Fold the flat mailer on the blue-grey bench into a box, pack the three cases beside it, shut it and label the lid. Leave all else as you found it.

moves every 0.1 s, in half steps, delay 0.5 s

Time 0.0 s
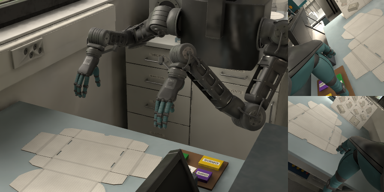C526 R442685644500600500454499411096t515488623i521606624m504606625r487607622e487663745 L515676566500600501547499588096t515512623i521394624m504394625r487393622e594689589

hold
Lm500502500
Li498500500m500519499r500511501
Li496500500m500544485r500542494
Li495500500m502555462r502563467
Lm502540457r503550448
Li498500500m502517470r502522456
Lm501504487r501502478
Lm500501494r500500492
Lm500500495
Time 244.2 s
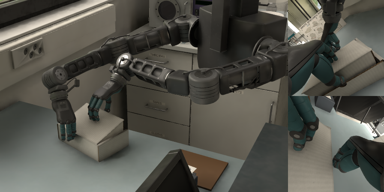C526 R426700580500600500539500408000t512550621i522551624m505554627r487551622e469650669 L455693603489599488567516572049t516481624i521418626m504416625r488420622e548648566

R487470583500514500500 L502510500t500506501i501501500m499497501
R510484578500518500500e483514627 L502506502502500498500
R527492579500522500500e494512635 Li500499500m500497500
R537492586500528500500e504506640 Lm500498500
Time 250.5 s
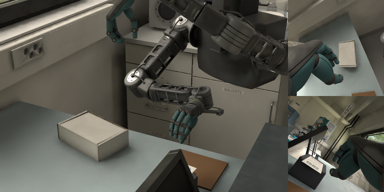C526 R532684541459562433470422446021t515529624i521565625m504565625r487565622e498686653 L484609580532594493592467478031t515477624i521430625m504430625r488429622e565599555

hold
R498510498
R496522494
R496536492
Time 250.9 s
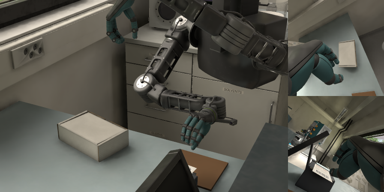C526 R536685537457557431470418451021t515529624i521565625m504565625r487565622e502687649 L484609580532594493592467478031t515477624i521430625m504430625r488429622e565599555

R495542490
R491544486
R489540483e504500498
R482524473
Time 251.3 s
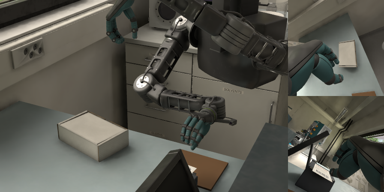C526 R536686537457558431470418451021t515529624i521565625m504565625r487565622e502688650 L484609580532594493592467478031t515477624i521430625m504430625r488429622e565599555

R478510465
R480502467
R487500477
R493500488
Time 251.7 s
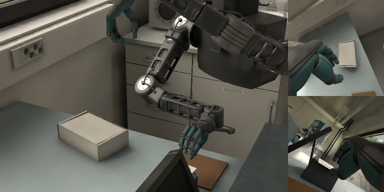C526 R534696534457558431470418451021t515529624i521565625m504565625r487565622e503689650 L484609580532594493592467478031t515477624i521430625m504430625r488429622e565599555

hold
hold
R500500500t500504500i500496500m500495500r500495500
hold
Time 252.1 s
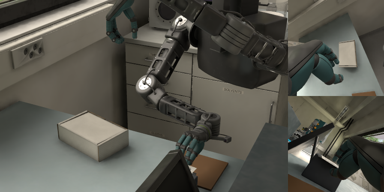C526 R530697527457558431470418451021t515529624i521565625m504565625r487565622e505688648 L484609580532594493592467478031t515477624i521430625m504430625r488429622e565599555

Ri500495500m500495500r500495500
Rt500503500i500495500m500495500r500495500
Ri500495500m500495500r500495500
Rt500503501i500495500m500495500r500495500
Rt500503501i500495500m500495500r500495500
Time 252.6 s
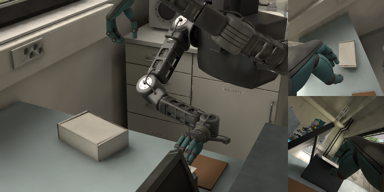C526 R530697527457558431470418451015t515532624i521562625m504561625r487562622e505687647 L484609580532594493592467478031t515477624i521430625m504430625r488429622e565599555

Rt500504500i500495500m500495500r500495500
Rt500502499i500497499m500499499r500494500
Rt501508497i500497498m500498498
Rt501515495i500494497m500496497
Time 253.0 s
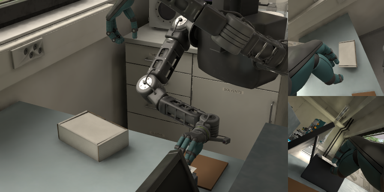C526 R530697527457558431470418451007t515534624i521557625m504556625r487557622e505687647 L484609580532594493592467478031t515477624i521430625m504430625r488429622e565599555

Rt502518494i500492497m500495498r501496498
hold
Ri499492497m501494498r501494497
Rt501514495r501495498
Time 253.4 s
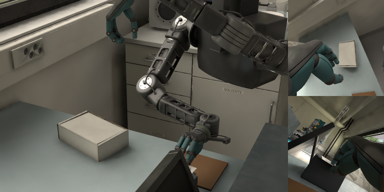C526 R530697527457557430470418451003t515535625i521553626m504554626r487551622e505687647 L484609580532594493592467478031t515477624i521430625m504430625r488429622e565599555

hold
hold
R500486500
R500462500
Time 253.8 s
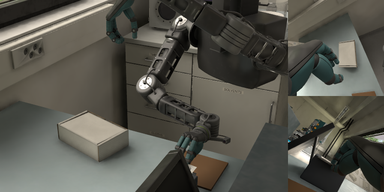C526 R530697527456557430470418451000t515539624i522552625m504554625r487551622e505687647 L484609580532594493592467478031t515477624i521430625m504430625r488429622e565599555

R500436500t501514495i499491497r501494497e485476489
R500418502m500495497r500499499e481466485
R498410500e473448480
R492416504e475460487
R471442524500502500500
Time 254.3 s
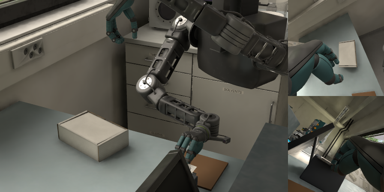C526 R530694527457557430470418451000t515540624i521552625m504552625r487549622e504687647 L484609580532594493592467478031t515477624i521430625m504430625r488429622e565599555

R449470545
R437488556498504500500
R433498558e449502561
R433502556500504500500e450498563
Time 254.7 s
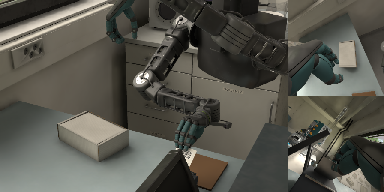C526 R530677527457557430470418451000t515541623i520552625m504552625r488546620e499678644 L484609580532594493592467478031t515477624i521430625m504430625r488429622e565599555

R433502556500504500500e454498565
R433502558500504500500t502512496i500490496e460500568
R435502558500504500500e462496570
R435502556500504500500e464492572
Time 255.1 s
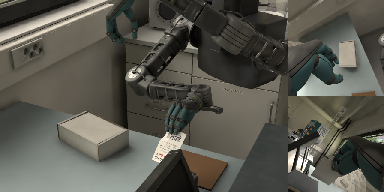C526 R519671537455557431469418452000t515541623i520552625m504552625r488547620e489679654 L484609581532594493592467478031t515477624i521430625m504430625r488429622e565599555

R433502556500504500500e468492574
R433502558500504498500e472490576
R433502558500504498500e474486578
R433500556500504500500e478482577
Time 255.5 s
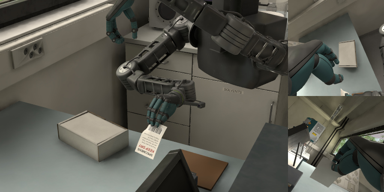C526 R504671549454557432467418453000t515541623i521552625m504552625r488547620e480678669 L484609580532594493592467478031t515477624i521430625m504430625r488429622e565599555

R433500556500504500500e483482579
R433500558500504500500e487478579
R433502558500504500500e491478579
R433502558500504500500e496476576
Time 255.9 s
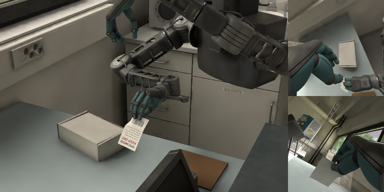C526 R490672562453557433466418454000t516541624i522552625m504552625r488547620e474676686 L484609580532594493592467478031t515477624i521430625m504430625r488429622e565599555

R435502558500504500500e498472576
R435500556498504500500e502472574
R433500556498504500500e506472572
R433502558500504500500e508468570
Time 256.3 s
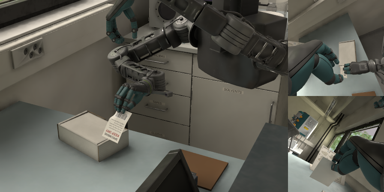C526 R476672574451557435464418455000t516541624i522552625m504552625r488547620e471671703 L484609580532594493592467478031t515477624i521430625m504430625r488429622e565599555

R435502556500504500500
R447500547500504498500
R460500534
R479502517
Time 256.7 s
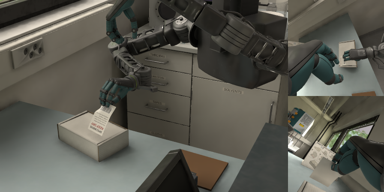C526 R461672587449557436463418457000t516541624i522552625m504552625r488547620e471665719 L484609580532594493592467478031t515477624i521430625m504430625r488429622e565599555

R492500506
hold
hold
R500514500 L488528497500500504500t500502500i500497500m500497500r500498500
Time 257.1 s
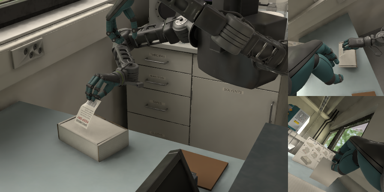C526 R449672598448557437461418458000t516541624i522552625m504552625r488547620e474660730 L484609581532594493592467478031t515477624i521430625m504430625r488429622e565599555

R502530500i498490495m500496498 L474560494500500508500
R502534500 L459590490501502512500m500498500
R502530502 L451608491501502516500t500501500e500554464
R504524504 L445620489501502518500e500560466
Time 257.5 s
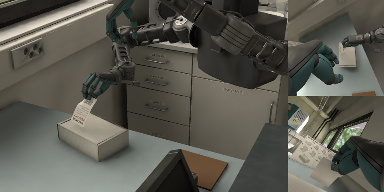C526 R447672599448557437461418458000t516541624i522552625m504552625r488547620e474659731 L484609580532594493592467478031t515477624i521430625m504430625r488429622e565599555

R506520506 L445620487501502518500e498564472
R509520510 L447620489501502516500e495566480
R511522515 L447620489499502518500e495564484
R513526515 L445620489499502518500e495564490
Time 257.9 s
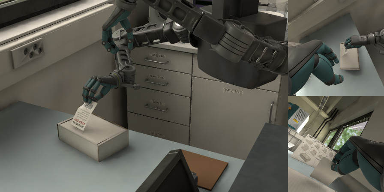C526 R447678599448557437461418458000t515541624i520552625m504552625r488547620e475662731 L477623579526596493594473477036t515478624i521428625m504427625r488427622e565609549

R513528513 L445620491501502518500
R511526511 L444616499501502516500
R509522510 L441612515501502514500
R506520508 L438602544501502510500
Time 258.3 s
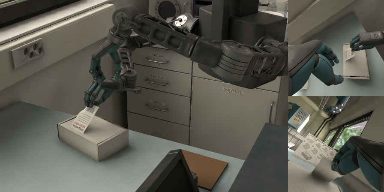C526 R449682601448557437461418458000t515541624i520552625m504552625r488547620e476663733 L465649577514599493596485476036t515479624i521428625m504427625r488427622e564622544

R504518506 L440588568e452538565
R502512504 L448566569e454520569
R500508502 L461548554
L480534529
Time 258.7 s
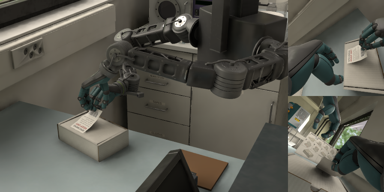C526 R451688604448557437461418458000t515541624i520552625m504552625r488547620e477664734 L453675576502600493597497475036t515479624i521428625m504427625r488427622e560637546

L494528508
L500524498
L500516498
L502516498
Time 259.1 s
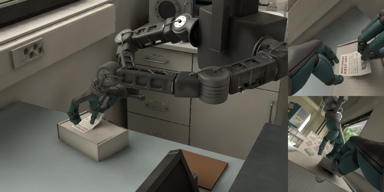C526 R452691605448557437461418458000t515541624i520552625m504552625r488547620e478665735 L440693590499600493596500474036t515479624i521428625m504427625r488427622e551643560

R502502500
hold
Li499498501
Lt500498500i499497501
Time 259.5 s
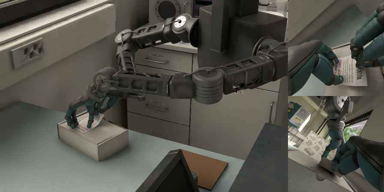C526 R452691605448557437461418458000t515541624i520552625m504552625r488547620e478665735 L439697591498600493596500474037t515480624i521429625m504427625r488427622e550645562

hold
Lt501498500i500496501
R504500502
Rt502511496m501495498
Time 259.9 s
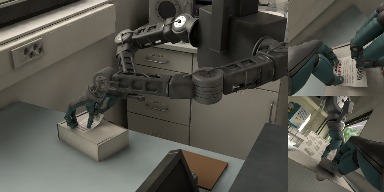C526 R452691605448557437461418458000t515541624i520552625m504552625r488547620e478665734 L439697591498600493596500474037t515480624i521429625m504427625r488427622e550645562

Li500495501
Lt502498500
Li500494501
Rt501506498i500495498m500498499
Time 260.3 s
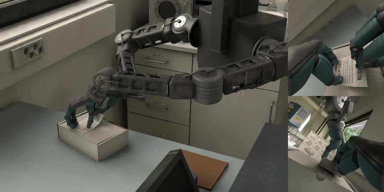C526 R452691605448557437461418458000t515541624i520552625m504552625r488547620e478665735 L439697591497600494596501474036t514479624i521429625m504427625r488427622e550645561

Rt501500500i500500501m499500500
Rt500498500i500502500m500502500r500502500 Li500493501
R502500500t500496500i500504500m500504500r500505500
Rt500489500i500511500m501512500r500512500 Lt503499500
Rt501488500i501511500m500511500r500516501 Li500493501
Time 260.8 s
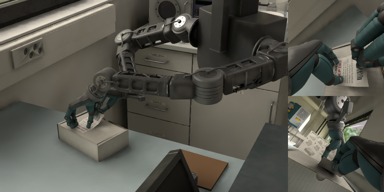C526 R452691605447557437461418458000t515541624i520552625m505552625r488547620e478665735 L439697591497600494596501474035t514479624i521429625m504427625r488427622e550645561

Rt501488500
Rt501492500i501503500 Li500492501
Rt501495500
Rt501498500
